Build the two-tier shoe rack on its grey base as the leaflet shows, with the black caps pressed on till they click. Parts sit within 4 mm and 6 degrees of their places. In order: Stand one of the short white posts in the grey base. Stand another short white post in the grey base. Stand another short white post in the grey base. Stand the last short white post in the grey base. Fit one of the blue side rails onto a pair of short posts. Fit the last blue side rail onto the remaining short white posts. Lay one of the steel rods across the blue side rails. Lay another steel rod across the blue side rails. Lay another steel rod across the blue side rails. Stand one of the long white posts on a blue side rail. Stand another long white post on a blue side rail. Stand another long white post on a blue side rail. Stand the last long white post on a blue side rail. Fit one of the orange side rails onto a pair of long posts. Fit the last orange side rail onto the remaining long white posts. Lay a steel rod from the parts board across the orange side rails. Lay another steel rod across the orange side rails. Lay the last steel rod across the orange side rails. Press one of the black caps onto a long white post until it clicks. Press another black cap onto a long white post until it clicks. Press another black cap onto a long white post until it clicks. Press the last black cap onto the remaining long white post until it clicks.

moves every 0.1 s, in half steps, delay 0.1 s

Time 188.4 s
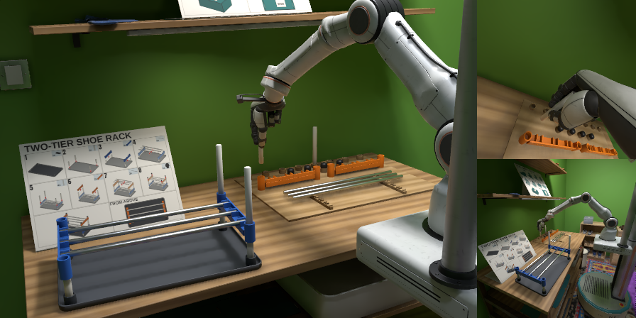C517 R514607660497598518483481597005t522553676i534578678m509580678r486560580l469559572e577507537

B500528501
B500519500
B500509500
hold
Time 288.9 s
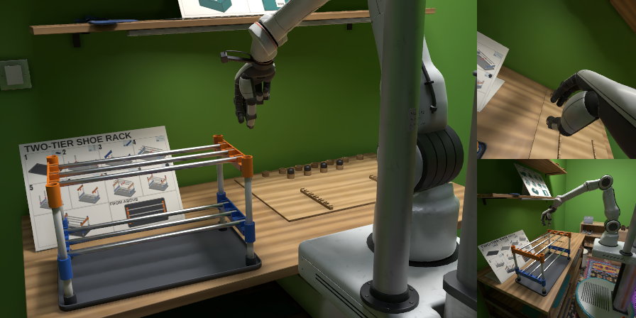C517 R505577612498600506477494597037t521537676i534595678m509596678r486558594l469556584e565482491

R553548587500504500500
R553550587500504500500
R551554585
R549558584500502500500
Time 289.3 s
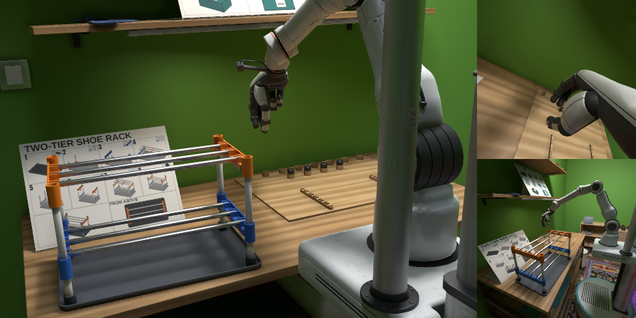C517 R516587632499600504479496598037t521537676i534595678m509596678r486558594l469556584e564489507

R549560584500504500500
R549560584500504500500
R548558582501504498500
R548558582501504498500
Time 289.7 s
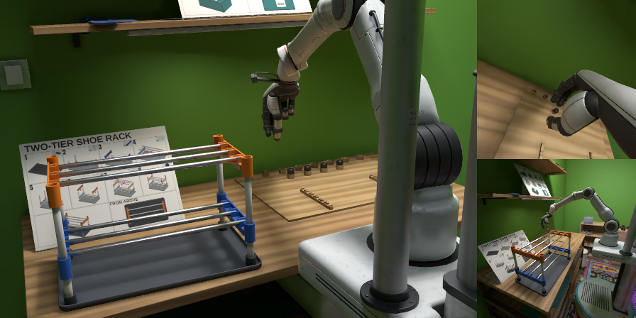C517 R525597648499600502481498598037t521537676i534595678m509596678r486558594l469556584e564500524

R547562579
R544566576500502500500
R535572563
R527580548502502501500
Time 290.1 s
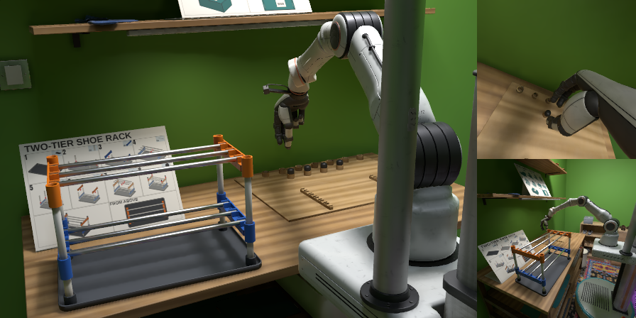C517 R537611668500600500483501598037t521537676i534595678m509596678r486558594l469556584e566518539

R519578533
R507570517
R501550504
R498524499
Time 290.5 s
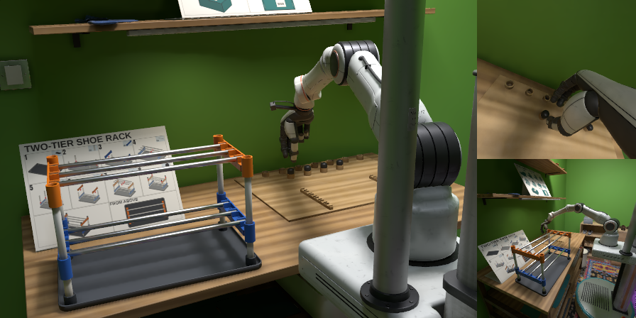C517 R542625676500600499483501599037t521537676i534595678m509596678r486558594l469556584e568533547

hold
hold
hold
R499502498
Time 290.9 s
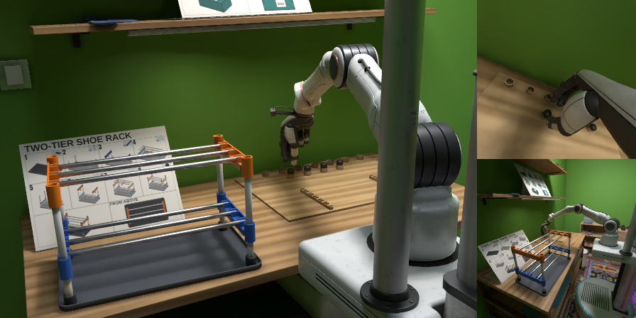C517 R542630677500600500484500599037t521537676i534595678m509596678r486558594l469556584e567534547

R499502498
R497502495
R497502495
hold
R499500498
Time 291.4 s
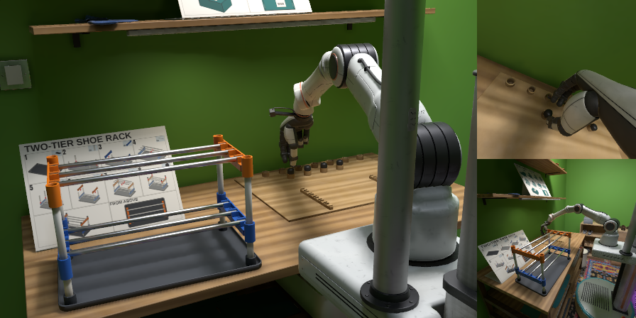C517 R541630676500600500484500599037t521537676i534595678m509596678r486558594l469556584e567533547

hold
R501502498
R503516497
R504536495501502498500t500502500i500498500m500497500
R503548497t500505500i500494500m500494500
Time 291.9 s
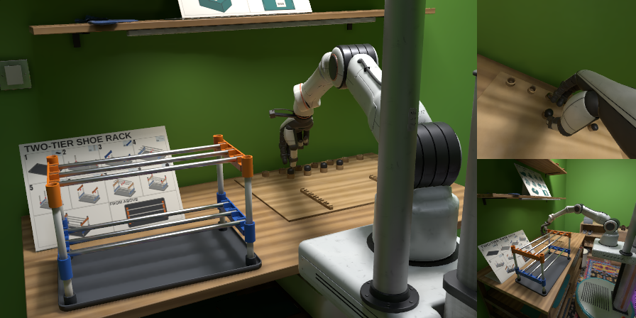C517 R541632676500600500484500599037t521537676i534595678m509596678r486558594l469556584e567534547

R501544498500500500500m500494500
R501528498t500504500i500494500m500494500
Rt500504500i500494500m500494500
Rt500504500i500494500m500494500
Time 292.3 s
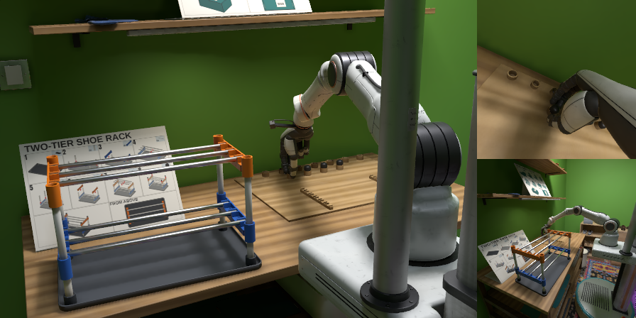C517 R542640676501600500484500599025t521542676i534588678m509588678r486558594l469556584e567538549

Rt500504500i500494499m500494499
Rt501500500i500498499m500498499
Rt500504499i499497499m499498499r500500499l501500499
Rt501508498i499496499m499496498r500500496l501501496
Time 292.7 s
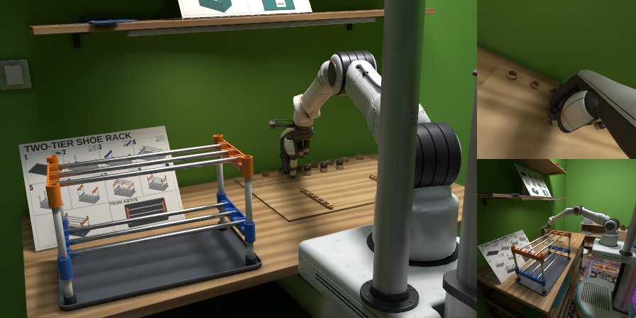C517 R541640676501600500484500599020t521544677i534585678m509585678r486558594l469556584e567538549

hold
R501488498i499495498r500500496l501501496
R501472498t500507498r499500496l501501497
R501464498i499495499r499500496l501501497
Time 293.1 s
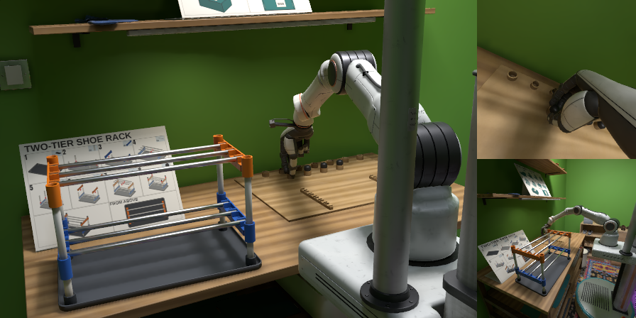C517 R541639676501600500484500599017t522546676i534585678m509584678r486557590l470557580e567537549

R501466498r500501496l500501497
R501480498r500501496l500500497
Rr500501496l500501497
hold
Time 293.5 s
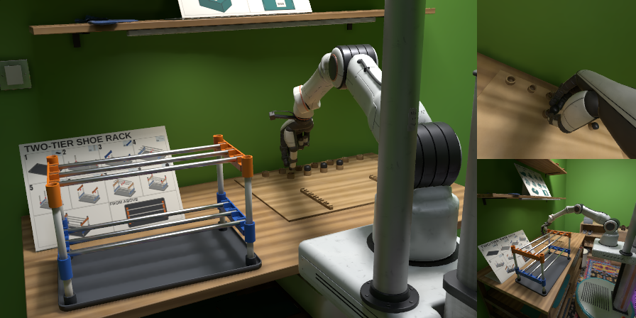C517 R542632676501600500484500599017t521545676i534584678m508584678r486558585l470558576e567534547

Rr500501497l500501497
hold
Rr499502498
hold
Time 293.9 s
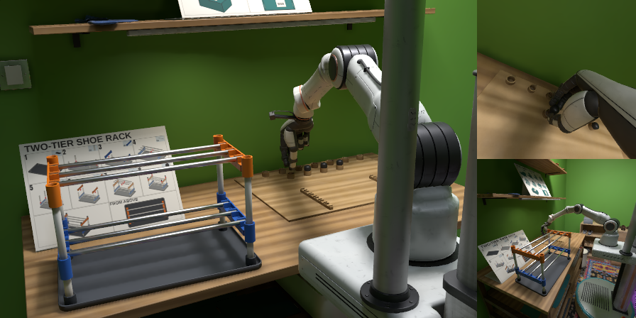C517 R542632676501600500484500599017t521545676i534584678m508584678r486559581l469559573e567534548

R501498498
hold
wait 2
R479492479500496500500
R456480459500494500500
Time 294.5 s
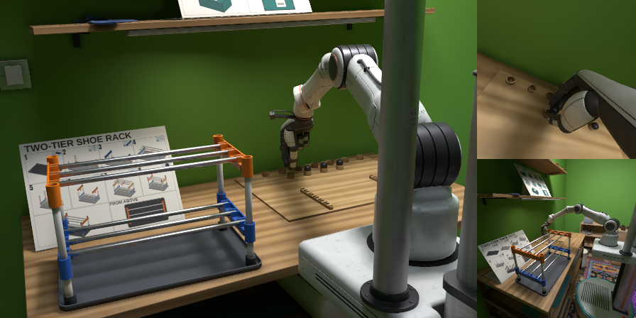C517 R542632676501600500484500599017t521545676i534584678m508584678r485560580l469559572e567534547

R434470442500492500500
R425468431498490499500
R418468427498488499500
R418466427498488499500
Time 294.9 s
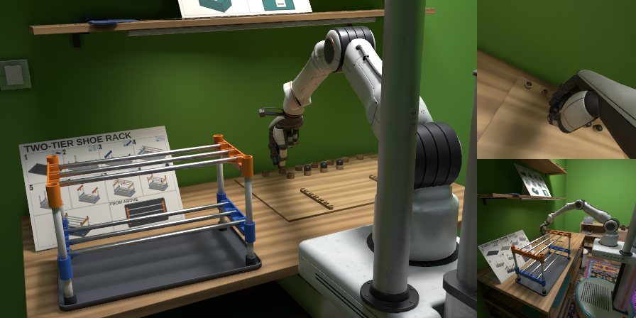C517 R529627665500600500478500598017t521545676i534584678m508584678r485560580l469559572e563522541

R420466427498488501500
R419466429498488501500
R419468429498488501500
R418466427498488501500
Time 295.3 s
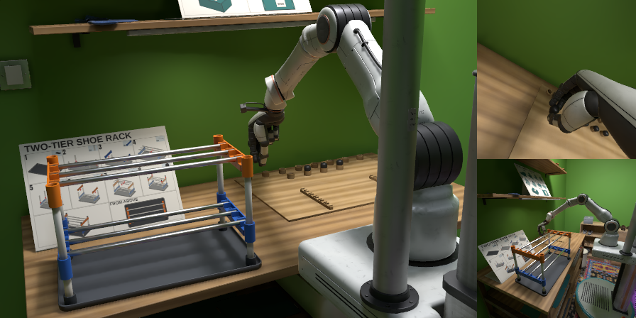C517 R514620651500600501471499596017t521545676i534584678m508584678r485560580l469559572e557510531

R420466427498488501500
R419466429498488501500
R418466427498488501500
R420466427498488501500
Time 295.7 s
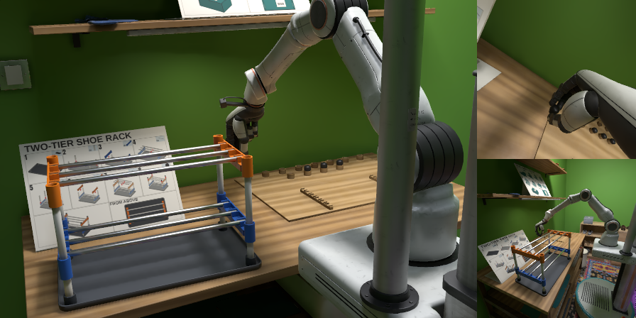C517 R494611634500600501461499592017t521545676i534584678m508584678r485560580l469559572e552502521

R421466430498488501500
R421466430498488501500
R420466427498488501500
R420466427498488501500
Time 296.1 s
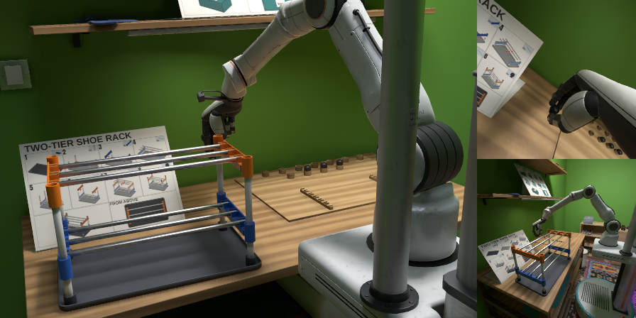C517 R479605620500600500454500589017t521545676i534584678m508584678r485560580l469559572e549497513

R421466430498488501500
R419466429498488501500
R421466430498488501500t499507498r500501499
R421464430498488501500
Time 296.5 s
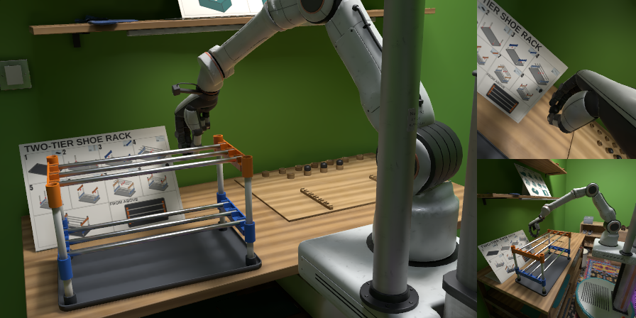C517 R459596603499600499446500584017t521545676i534584678m508584678r485560580l469559572e545494505

R423466430499490502500
R421466430499488502500
R424466428498488501500
R423466430498488501500
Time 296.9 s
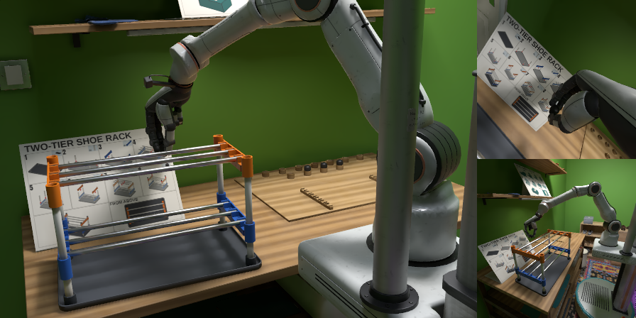C517 R443590589499600499440500580017t520545676i534584678m508584678r486561580l469559572e541493500

R421466430499488504500
R421466430499488504500
R422464428499488502500
R423466430499488502500
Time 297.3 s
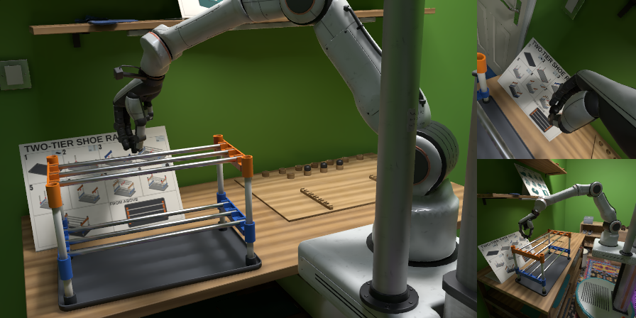C517 R423581571498600498432500573017t520545676i534584678m508584678r486561580l469559572e535495495

R422466428498488501500
R423466430498488501500
R423464430499488502500
R424464428499488502500
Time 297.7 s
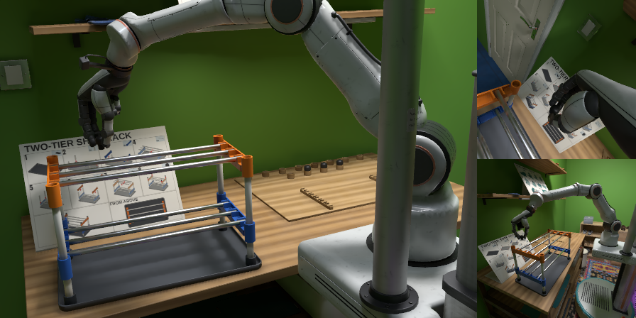C517 R406574556499600498426501567017t520545676i534584678m508584678r486561580l469559572e527499492

R424468428499490504500
R425474431499490504500
R444498449499492502500
R468520469499494502500t501507498m501497499
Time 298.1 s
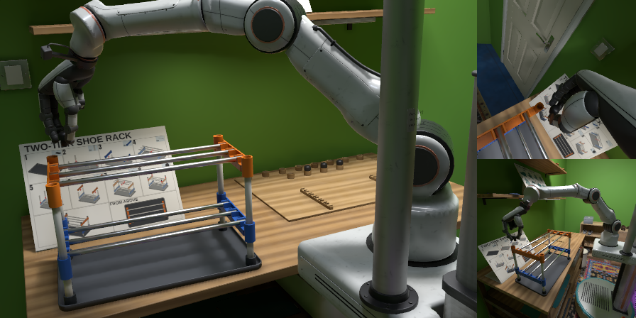C517 R389567541498600497420500561017t520545676i534584678m508584678r486561580l469559572e517507490

R490520486
hold
hold
R504502501
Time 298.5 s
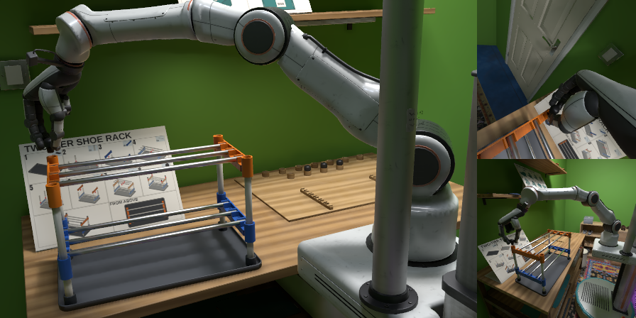C517 R384570536498600497419500558017t520545676i534584678m509584678r486561580l469559572e513511489

hold
R504506499502500501500
R504512499506500502500
R504520499
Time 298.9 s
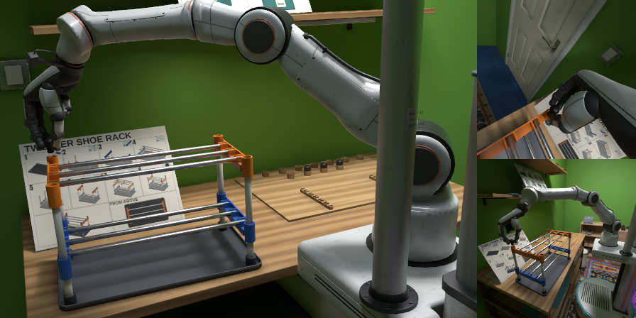C517 R384570537498600498419500558017t520545676i534584678m510584678r486561580l469559572e514510489

R502526499
R502526499
R504520499t502507498i499495498
R504508499
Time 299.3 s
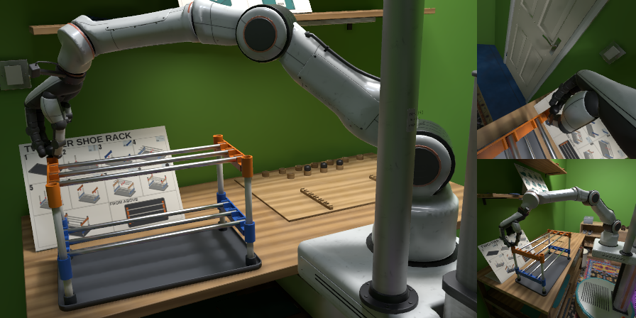C517 R384575537497600499419498558017t520545676i534584678m510584678r486561580l469559572e514510488

hold
hold
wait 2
R505502497
R507502498
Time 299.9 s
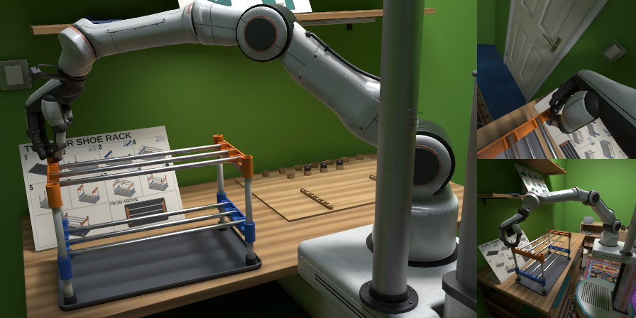C517 R384576537497600499419498558017t521545676i534583678m510584678r486561580l469559572e514510488

hold
hold
hold
R502504499t502515497i498492498m499494498r500500501l501500502
R502508499t503525493i498487496m499489496r500499502
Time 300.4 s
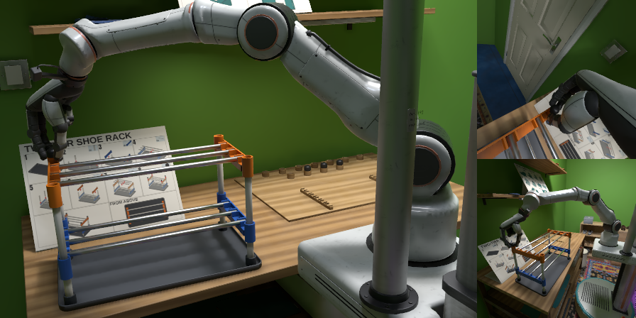C517 R384576537497600499419498558017t521545676i534583678m510584678r486561580l469559572e515509488

R502516499t503530490i497484494m499487494r500500501l501500501
R502526499m499486494r500501499
R504536499t503530489i497483494l500500499
R504542499
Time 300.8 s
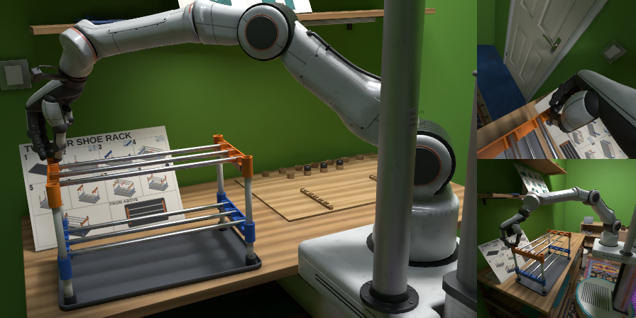C517 R384576537496600500419497558015t521547676i534583678m509583678r486561581l469559573e515509488

R504544499i497485494m499485493r499500499
R504538499
R504524499
R506508500
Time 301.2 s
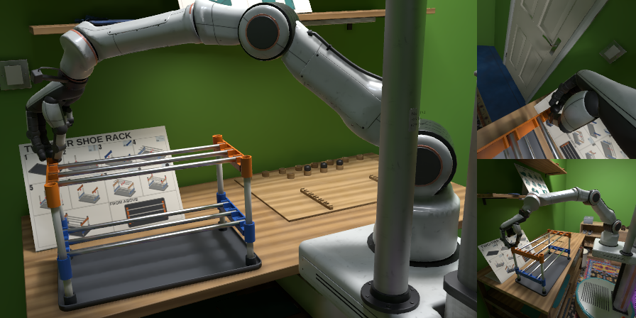C517 R384577537496600500419496558014t521548676i534583678m508583677r485561580l469559573e515509488

R506498500
R504490499
hold
R504492499
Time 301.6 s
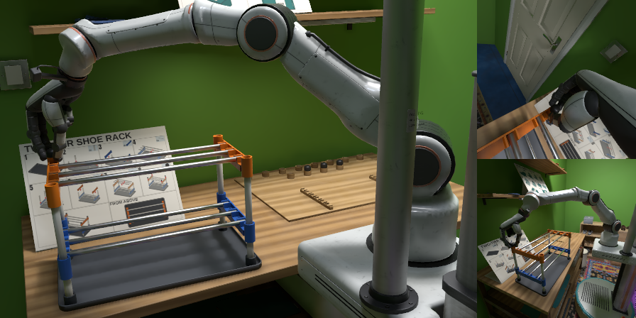C517 R384576537497600499419498558014t521547676i534583678m508583678r485561580l469559573e514509488

hold
hold
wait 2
R502498499
R502496499
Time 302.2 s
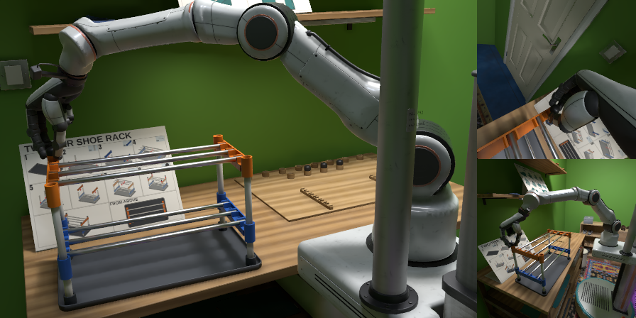C517 R384575537497600500419498558014t521547676i534583678m508583678r485561580l469559573e515509488

hold
hold
hold
R502506499
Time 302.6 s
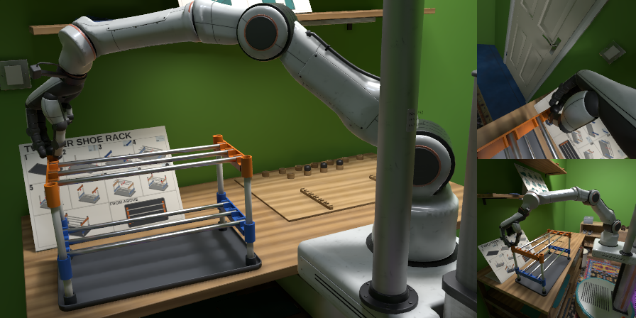C517 R384575537497600500419498558014t521547676i534583678m508583677r485561580l469559573e515509488

R502510499t503523492i498489496m500488495
R505508497t501508498i499496499m500496499
Rt500499500i500501500m500501500
Rt500499500i500501500
